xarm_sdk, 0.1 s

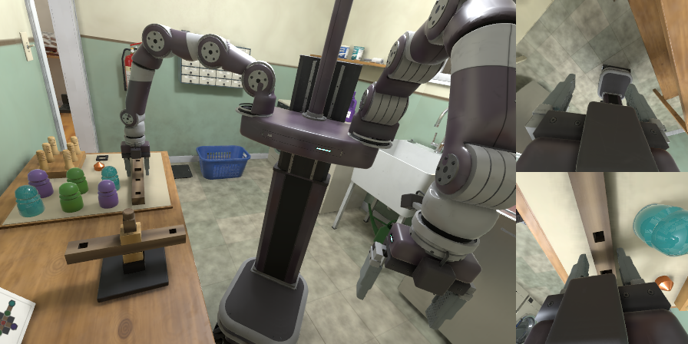R 193 -589 856, 0 0 -100, 71 -71 0, 54. L 515 250 1039, 0 0 -100, 0 -100 0, 94. Base. Camera 831 86 1351, -86 -25 -45, -35 92 15
right.set_servo_cartesian([193.4, -589.4, 855.7, -179.8, 0.1, 45.0])
right.set_gripper_position(491)
left.set_servo_cartesian([514.5, 250.4, 1038.8, -180.0, 0.1, 0.0])
left.set_gripper_position(850)
base.move(0.0, 0.0, 0.0)

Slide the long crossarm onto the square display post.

right.set_servo_cartesian([193.9, -590.9, 838.6, -179.9, 0.1, 45.0])
left.set_servo_cartesian([514.6, 250.2, 1038.9, -179.9, 0.1, 0.0])
